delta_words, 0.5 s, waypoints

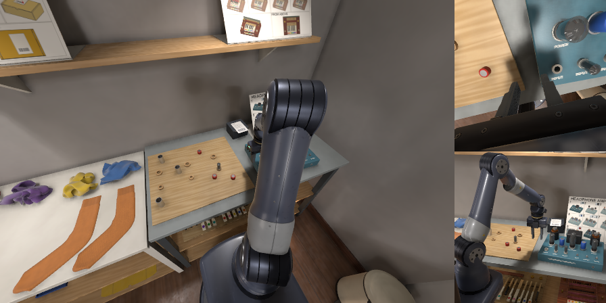R 151 586 517, 1 100 0, 92 -1 38, 38. Base. Camera 1567, 0 72 70, 100 0 0

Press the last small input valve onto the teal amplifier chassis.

R left 198 down 41 away 31 ccw 3 tipleft 1 B500500500
